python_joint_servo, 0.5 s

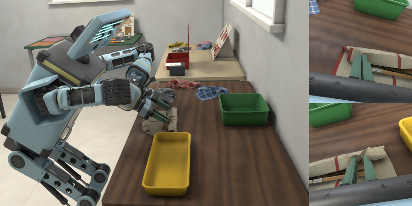R joints 140 23 -114 129 36 -88 116, 531 -74 44, 83 1 -56, 1 -100 0, 16. L joints 136 27 -111 132 33 -91 112, 525 92 42, 83 1 -55, 0 -100 -1, 2. Torso joints 272. Base. Camera 674 -1431 645, -13 93 -35, 99 11 -6
right.servo_j([2.446, 0.407, -1.986, 2.259, 0.621, -1.531, 2.020])
right.gripper.move(0.016)
left.servo_j([2.380, 0.476, -1.941, 2.308, 0.570, -1.591, 1.963])
left.gripper.move(0.002)
torso.move(0.272)
base.move(0.000, 0.000, 0.000)

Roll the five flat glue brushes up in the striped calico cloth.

left.gripper.move(0.016)
